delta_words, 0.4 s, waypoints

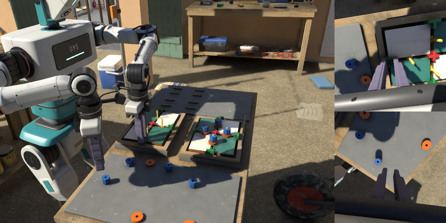R -221 533 670, 0 100 0, 19 0 -98, 18. L -120 608 909, -1 100 0, 31 0 95, 18. Camera 659, -2 48 88, 100 4 0

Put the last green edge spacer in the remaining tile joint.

R right 0 tipaway 0 L down 1 open 11
